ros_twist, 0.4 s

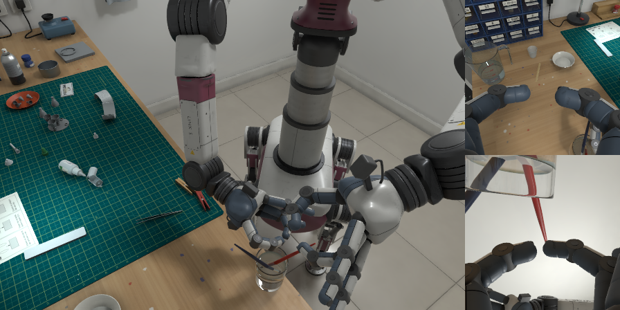R 627 -28 132, 45 86 -22, -89 42 -18, 5, tips 0 -15 129, 23 85 142, 0 8 131, -23 85 142. L 760 -28 334, 39 -82 -41, -92 -39 -8, 23, tips 0 22 129, 23 -102 129, 0 -19 131, -23 -103 129. Camera 1047 -59 756, -71 -14 -69, -20 98 1

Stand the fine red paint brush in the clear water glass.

right_twist: {linear: {x: -0.102, y: -0.156, z: 0.071}, angular: {x: 0.00, y: 0.00, z: 0.00}}
right_gripper: {position: 0.023}
right_thumb: {thumb_x: 0.000, thumb_y: -0.011, thumb_z: 0.000}
right_index: {index_x: 0.000, index_y: 0.040, index_z: -0.029}
right_middle: {middle_x: 0.000, middle_y: 0.022, middle_z: 0.000}
right_ring: {ring_x: 0.000, ring_y: 0.040, ring_z: -0.029}
left_twist: {linear: {x: 0.000, y: 0.000, z: 0.000}, angular: {x: 0.00, y: 0.00, z: 0.00}}
left_gripper: {position: 0.023}
left_thumb: {thumb_x: 0.000, thumb_y: 0.000, thumb_z: 0.000}
left_index: {index_x: 0.000, index_y: 0.000, index_z: 0.000}
left_middle: {middle_x: 0.000, middle_y: 0.000, middle_z: 0.000}
left_ring: {ring_x: 0.000, ring_y: 0.000, ring_z: 0.000}
